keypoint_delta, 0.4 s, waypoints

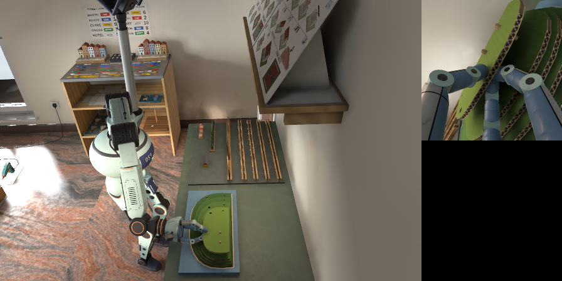R -81 997 816, 99 7 -15, -7 100 2, 1, tips 0 -14 146, 5 3 146, -4 3 146. Base. Camera 1909, -3 57 82, 100 6 0

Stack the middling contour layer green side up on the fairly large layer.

R499494499500505502497514503t500496500i502501500m497501500 B501499500
